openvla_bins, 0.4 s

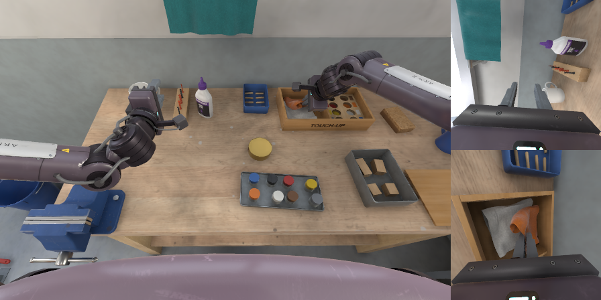R 306 -184 771, 0 3 100, 0 -100 3, 3. L -182 -160 546, 1 -72 69, 0 69 72, 36. Base. Head 0 56. Camera 608, 0 -55 -83

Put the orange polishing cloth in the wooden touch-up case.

128 152 132 118 128 128 9 128 128 128 128 128 128 82 128 128 128 128 128
